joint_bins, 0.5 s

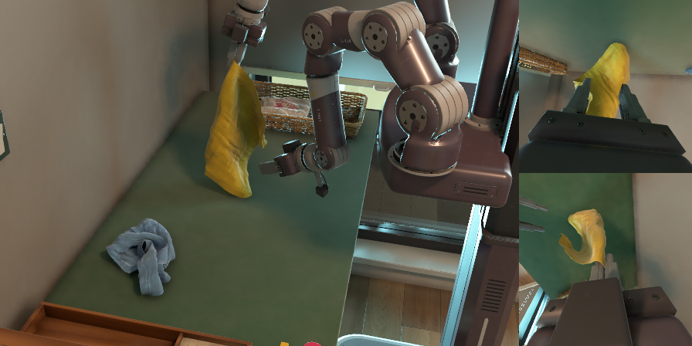R joints -6 19 20 89 0 37 -83, 532 -144 1121, 27 2 -96, 96 -3 27, 6. L joints -35 43 51 102 0 -74 0, 402 -48 906, 70 -49 -53, 58 82 0, 51. Torso joints 800. Base. Camera 127 1312 1744, 19 -83 -53, -97 -24 2

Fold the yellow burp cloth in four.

128 128 128 128 128 128 128 8 128 128 128 128 128 128 128 139 128 128 128 128
